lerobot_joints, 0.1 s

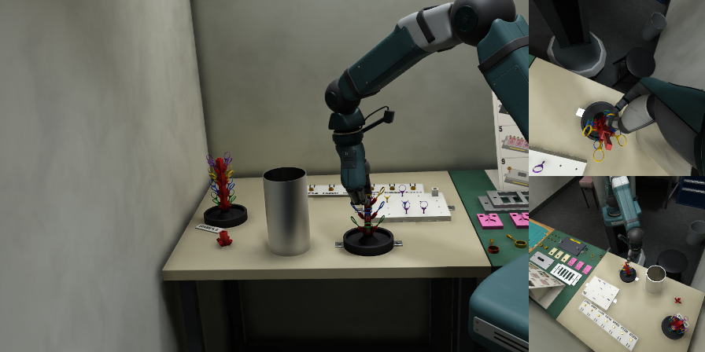R joints -5 29 95 62 -115, 550 4 138, 21 -53 -82, -45 69 -56, 0, tips 15 35 125, 16 57 125, 6 44 73. Torso joints 577. Base. Camera -373 868 653, 79 -51 -34, -57 -82 -8
{"j1.pos": -4.8, "j2.pos": 29.1, "j3.pos": 94.9, "j4.pos": 62.0, "j5.pos": -114.6, "grip.pos": 0, "thumb_x.pos": 15.0, "thumb_y.pos": 34.9, "thumb_z.pos": 124.6, "index_x.pos": 16.0, "index_y.pos": 57.0, "index_z.pos": 125.3, "middle_x.pos": 6.1, "middle_y.pos": 43.8, "middle_z.pos": 73.1, "t1.pos": 576.7, "forward.pos": 0.0, "left.pos": 0.0, "turn_left.pos": 0.0}

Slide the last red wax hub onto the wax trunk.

{"j1.pos": -4.7, "j2.pos": 29.1, "j3.pos": 94.9, "j4.pos": 62.0, "j5.pos": -114.6, "grip.pos": 5, "thumb_x.pos": 15.2, "thumb_y.pos": 32.3, "thumb_z.pos": 124.7, "index_x.pos": 15.6, "index_y.pos": 60.6, "index_z.pos": 125.6, "middle_x.pos": 6.1, "middle_y.pos": 43.8, "middle_z.pos": 74.3, "t1.pos": 576.7, "forward.pos": -0.1, "left.pos": 0.0, "turn_left.pos": 0.0}
